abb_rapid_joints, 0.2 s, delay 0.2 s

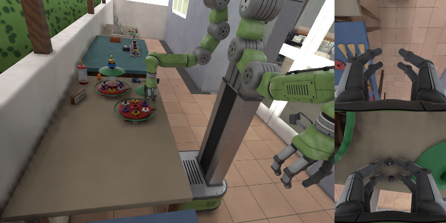R joints -6 -22 35 76 145 108 -131, 392 -163 20, 0 0 -100, 21 -98 0, 28, tips 19 -22 147, 18 22 146, -18 22 146, -18 -22 146. L joints 83 1 62 53 70 -160 -15, 134 655 269, 0 0 -100, -100 3 0, 36, tips 18 26 146, 18 -26 146, -18 -26 146, -18 26 146. Torso joints 839. Base. Camera 544 878 611, -22 -81 -54, -97 18 13
T_ROB_R: MoveAbsJ [-6.2,-22.1,34.6,76.5,145.2,108.1,-130.7], vmax, fine, tool0;
T_ROB_R: g_MoveTo 28.0;
T_ROB_R: Set_thumb [18.9,-21.8,146.6];
T_ROB_R: Set_index [18.4,22.1,146.2];
T_ROB_R: Set_middle [-18.4,22.4,146.2];
T_ROB_R: Set_ring [-18.4,-22.2,146.1];
T_ROB_L: MoveAbsJ [83.4,1.4,62.4,53.2,70.4,-159.8,-14.8], vmax, fine, tool0;
T_ROB_L: g_MoveTo 35.7;
T_ROB_L: Set_thumb [18.4,25.7,146.4];
T_ROB_L: Set_index [18.4,-25.9,146.4];
T_ROB_L: Set_middle [-18.4,-26.0,146.4];
T_ROB_L: Set_ring [-18.4,25.9,146.4];
Set_torso [838.9];
Set_base [0.0,0.0,0.0];

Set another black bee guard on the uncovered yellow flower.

T_ROB_R: MoveAbsJ [-6.2,-21.8,34.0,76.1,145.9,106.8,-130.1], vmax, fine, tool0;
T_ROB_R: g_MoveTo 27.4;
T_ROB_R: Set_thumb [18.9,-21.8,146.3];
T_ROB_R: Set_index [18.4,21.5,146.9];
T_ROB_R: Set_middle [-18.4,21.1,146.1];
T_ROB_R: Set_ring [-18.4,-21.9,147.1];
T_ROB_L: g_MoveTo 36.1;
T_ROB_L: Set_thumb [18.4,25.8,146.4];
T_ROB_L: Set_index [18.4,-25.8,146.6];
T_ROB_L: Set_middle [-18.4,-25.8,146.6];
T_ROB_L: Set_ring [-18.4,25.7,146.5];
Set_base [-0.2,0.0,0.0];
